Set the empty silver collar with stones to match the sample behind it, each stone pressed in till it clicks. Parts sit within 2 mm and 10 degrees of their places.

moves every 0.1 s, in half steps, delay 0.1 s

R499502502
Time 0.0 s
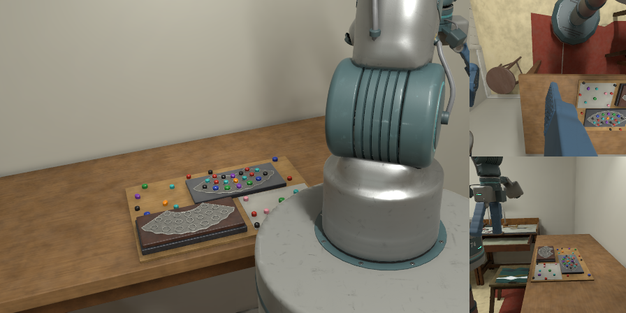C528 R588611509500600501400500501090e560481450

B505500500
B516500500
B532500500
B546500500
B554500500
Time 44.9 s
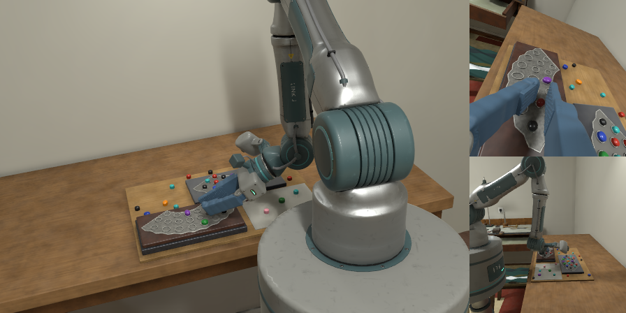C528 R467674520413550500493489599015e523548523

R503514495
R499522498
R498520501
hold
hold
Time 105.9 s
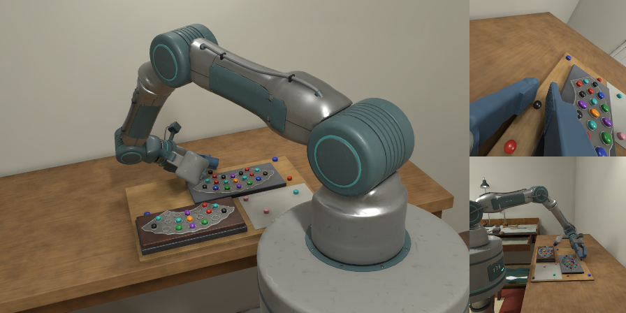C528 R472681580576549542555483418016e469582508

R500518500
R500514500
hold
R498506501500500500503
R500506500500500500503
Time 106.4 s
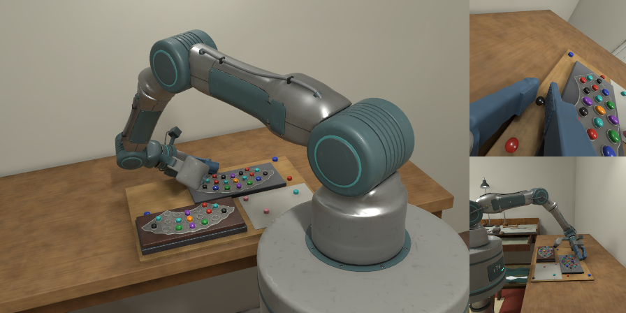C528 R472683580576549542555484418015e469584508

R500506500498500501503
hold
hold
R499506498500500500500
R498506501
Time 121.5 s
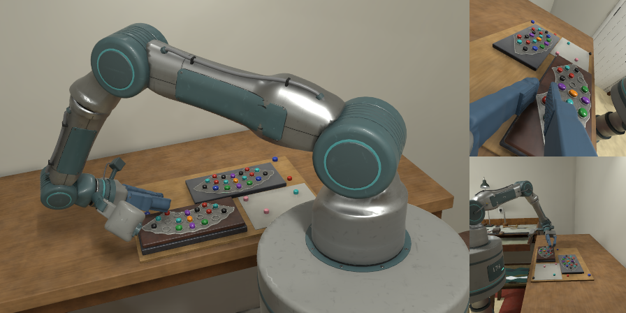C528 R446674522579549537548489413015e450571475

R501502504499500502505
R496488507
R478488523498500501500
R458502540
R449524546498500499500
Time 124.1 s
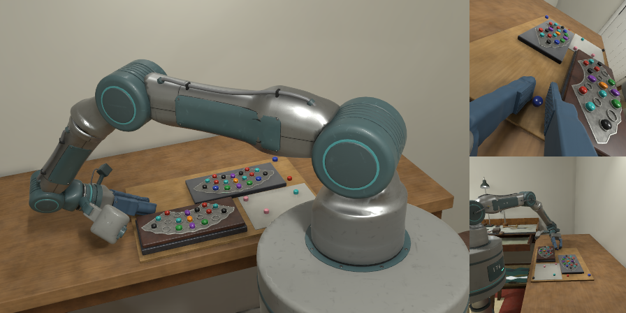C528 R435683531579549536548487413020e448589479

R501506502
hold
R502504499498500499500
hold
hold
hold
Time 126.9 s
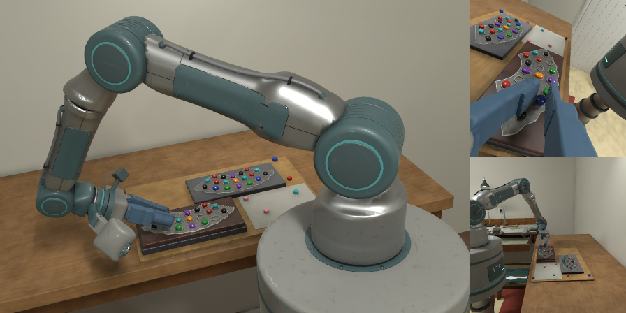C528 R450674505583550525532493406014e449567470

hold
R501508502
R501514502
R501516502
R499512502
R499510502
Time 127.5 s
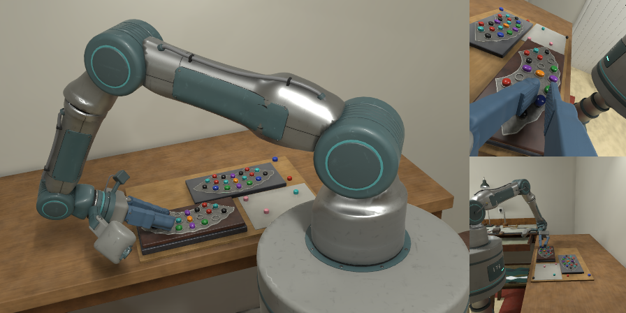C528 R450676505583550525532493406014e449569470

R501508502
hold
hold
R499504502500500500510
R499504502500500500505
hold
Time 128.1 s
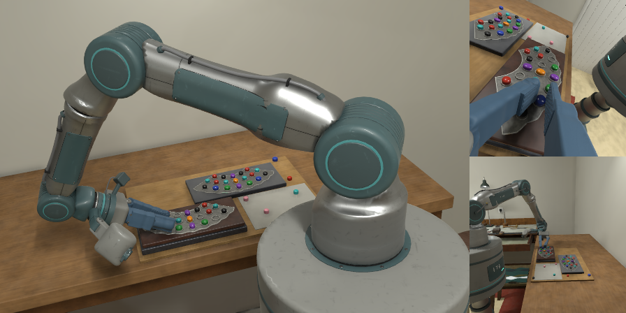C528 R450676505583550525532492406014e449569471

hold
R499500502
R499492502
R493484506
R484482511
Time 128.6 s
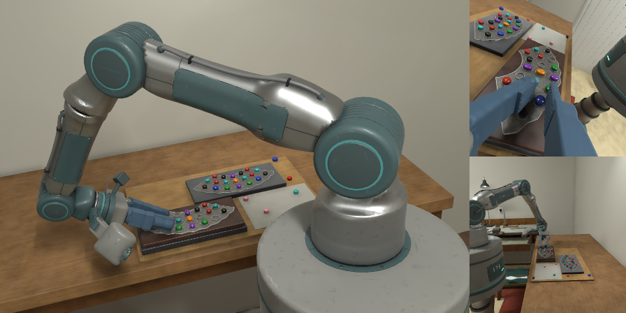C528 R450676505583550525532492406019e449569470

R481492514
R488506510
R495516506
R499518502
R501520502
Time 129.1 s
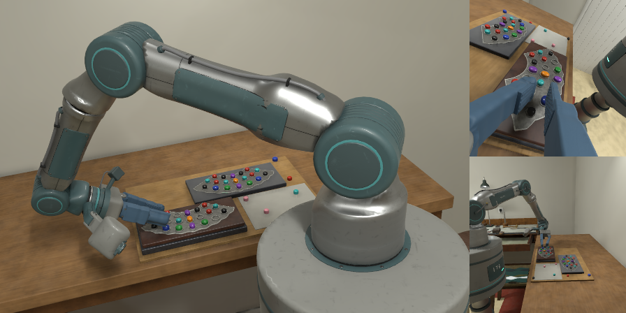C528 R447674507583550524532492406019e449569471

hold
R501518502
hold
hold
R504494505499500502497
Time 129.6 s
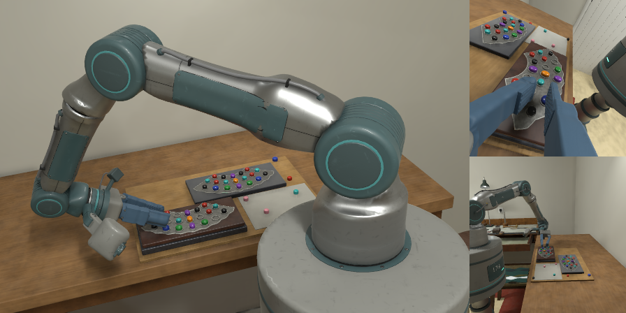C528 R447674507584549525532492406019e448570471

R514474512499500502497
R551464537499506502500
R585474560498512501500
R609488578496516499500
R613498579496514499500
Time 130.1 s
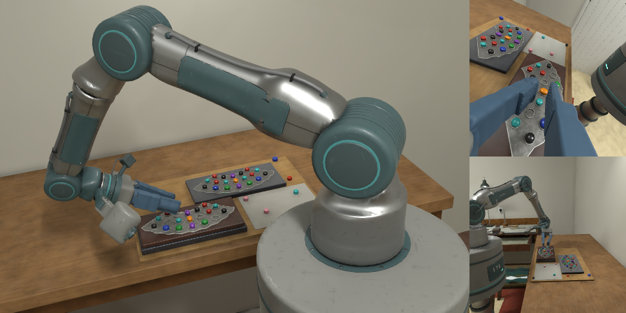C528 R459669515584550520527491404016e456561481

R616504580496514499500
R616508580498514499500
R614510583498514499500
R614512583496514499500
R614514583496514499500
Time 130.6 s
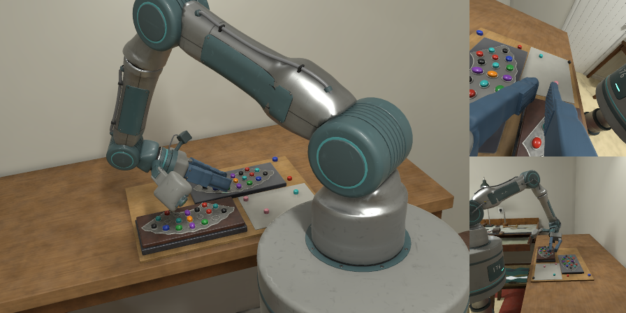C528 R488669536586550507515488402016e472558501

R616518580498514499500
R614520581498512499500
R611522580498512499500
R601528574498512499500
R585532560498510499500
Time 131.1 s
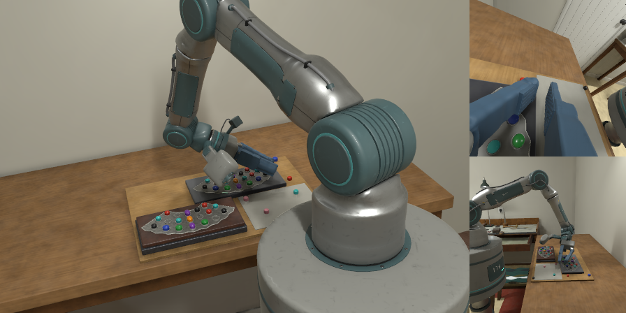C528 R517673556587550494502484401016e490564518

R551532537498506499500
R517526516
R499516502
hold
R498504499
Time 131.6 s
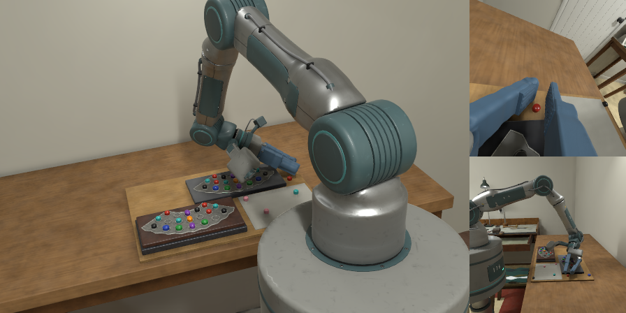C528 R526679562587549490498483402016e495569523

hold
hold
R498502501
hold
R496502501
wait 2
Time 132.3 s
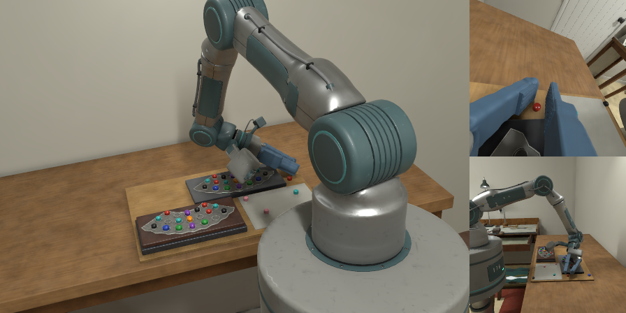C528 R526679563587549490499483401016e494570523

hold
R497510497
R495518497502500499500
R495520497
R498518499
R498516501
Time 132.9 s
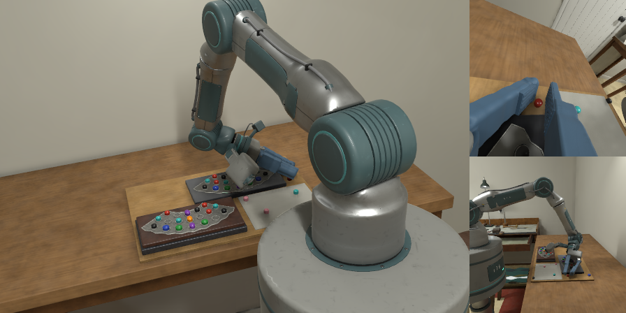C528 R525682562587549491498484401016e493572523

R498514501
hold
hold
R500504500500500500491
hold
hold
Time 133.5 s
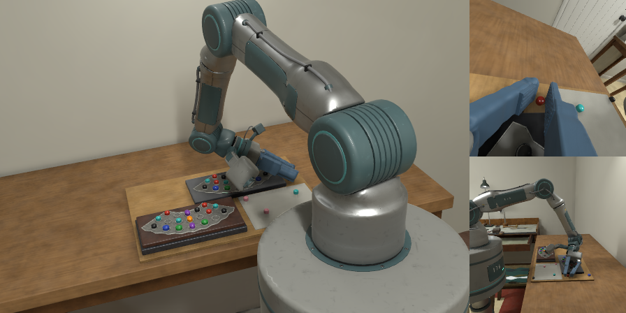C528 R525683562587549491498484401016e493573524

hold
hold
hold
R498500499500500500495
R495488497
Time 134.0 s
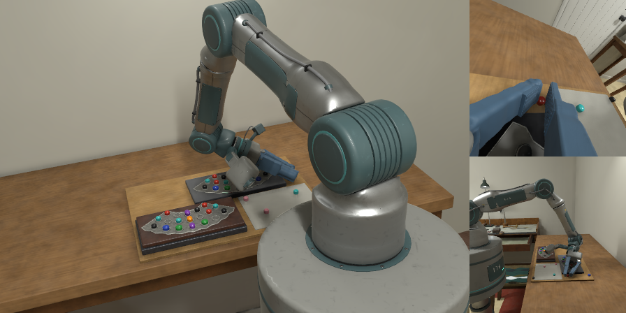C528 R525684562587549491498484401011e493573524

R490474495500504500500
R469464480500512500500
R447464463500520500500
R427468451502528499500
R416476443502534499500
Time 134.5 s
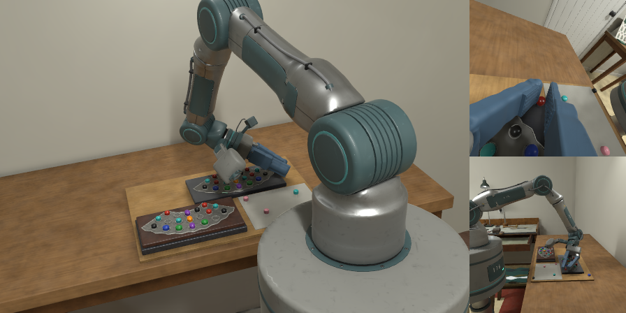C528 R516675556585549481487485402011e490569520

R411482441502536499500
R409488439500536500500
R408492438500536500500
R408494438500534500500
R408496438501534498500
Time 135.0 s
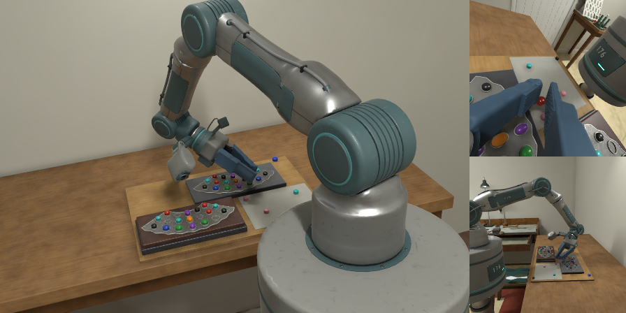C528 R494672540576550457459486410011e483571516

R408498438501534498500
R408500438500536500500
R408500438500536500500
R407500440500536500500
R407502440502536499500
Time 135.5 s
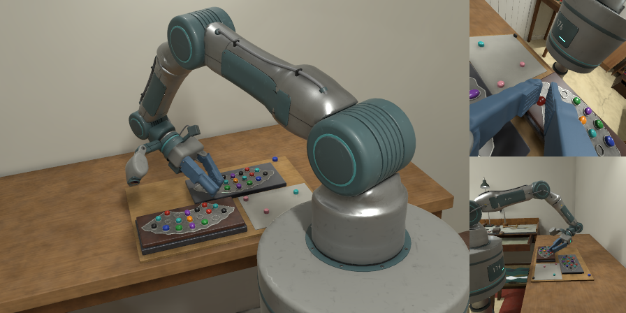C528 R473671526562549440436487424011e477574513

R409504439502536499500
R409506439500536500500
R414508442500536500500
R424512449500534500500
R451518469500522500500
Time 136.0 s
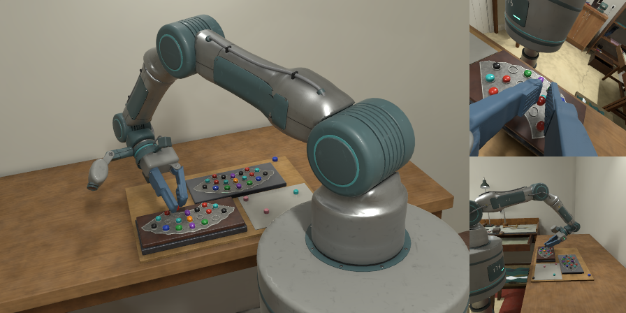C528 R449671510541550423415489448011e472577509

R480522487500510500500
R496516499
R500508500
hold
hold
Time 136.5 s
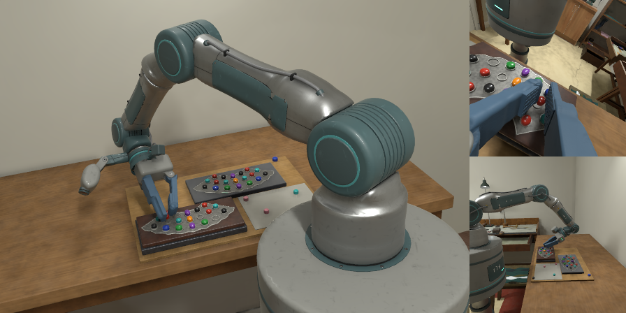C528 R447674508537550422413489452011e471579509

hold
R500506500
R502510499
R502514499
R502512501
R501510502
R498508501
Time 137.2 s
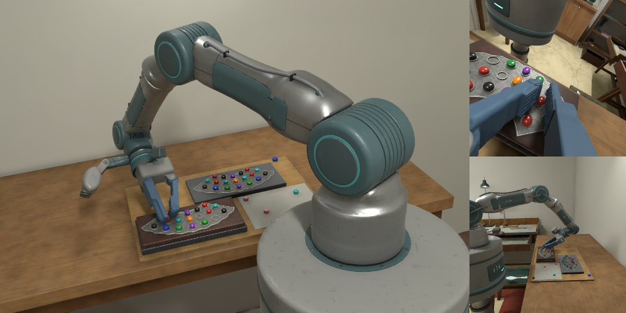C528 R447676508537550422413489452011e471580510

R498506501
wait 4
R500504500
hold
hold
R500504500500500500510
R500504500500500500504
hold
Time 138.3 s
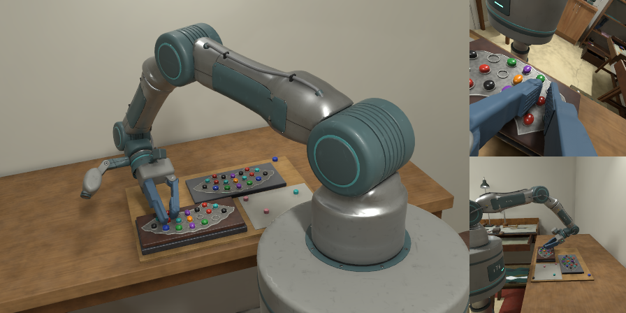C528 R447676508537550422413489452012e471581510

hold
R500498500
R500488500
R502482506
R505484517
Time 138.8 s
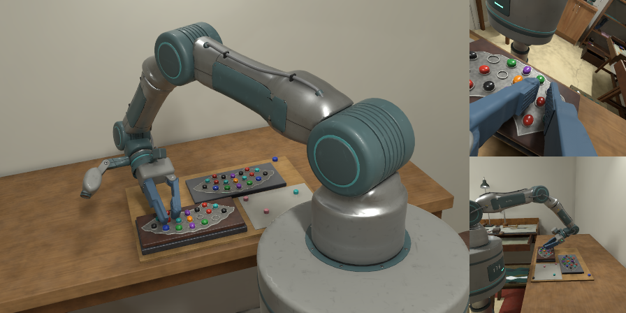C528 R447675508537550422413489452015e471580510

R507492523
R505504517
R502514506
R500520500
R498518501
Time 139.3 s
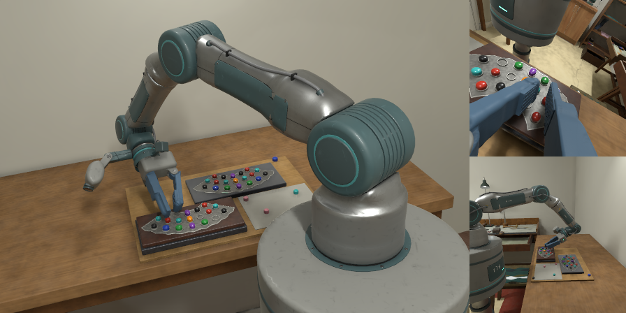C528 R448674512537550422413489452015e473580511

R499518498
hold
hold
R502494499502502499503
R509472503502504499500
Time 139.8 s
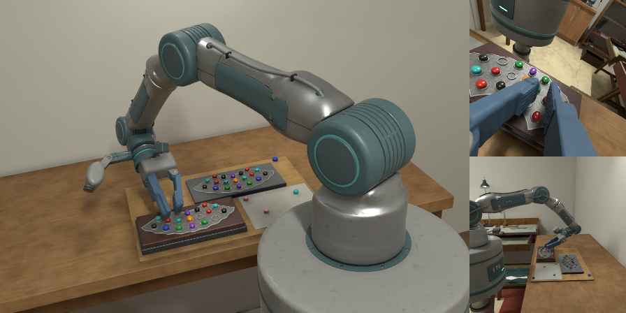C528 R448674512537549421413488452015e472582511

R536464514500514500500
R562474527501526502500
R584488536501536502500
R588494536501538502500
R591502538498538501500
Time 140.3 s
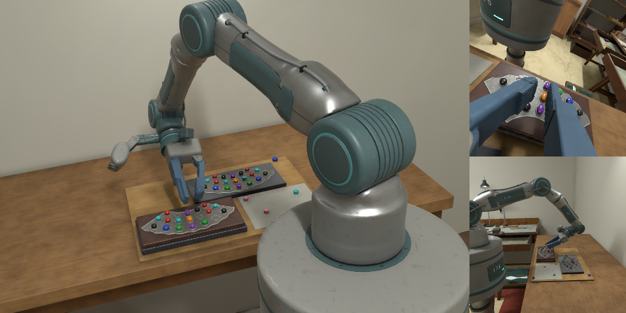C528 R462668517520550416405488470018e483570517

R591504540499538502500
R593508539501538502500
R593508539501536502500
R591512540500536500500
R591512540500536500500
